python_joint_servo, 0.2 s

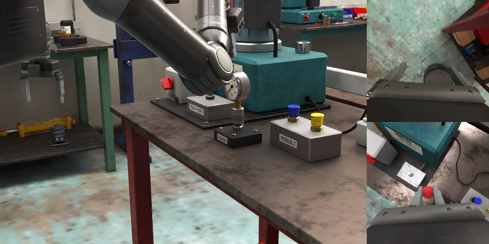R joints 36 30 97 26 -107 19, 625 -356 212, 43 -6 -90, -14 -99 0, 25. L joints 44 9 60 11 -103 6, 641 235 53, 0 0 -100, 0 -100 0, 110. Torso joints 828. Camera -695 -695 405, 91 32 -27, 32 -95 -3
right.servo_j([0.633, 0.531, 1.700, 0.459, -1.864, 0.327])
right.gripper.move(0.025)
left.servo_j([0.774, 0.161, 1.044, 0.189, -1.797, 0.107])
left.gripper.move(0.110)
torso.move(0.828)

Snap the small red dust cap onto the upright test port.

right.servo_j([0.695, 0.409, 1.540, 0.338, -1.780, 0.246])
right.gripper.move(0.000)
left.servo_j([0.774, 0.161, 1.044, 0.190, -1.797, 0.107])
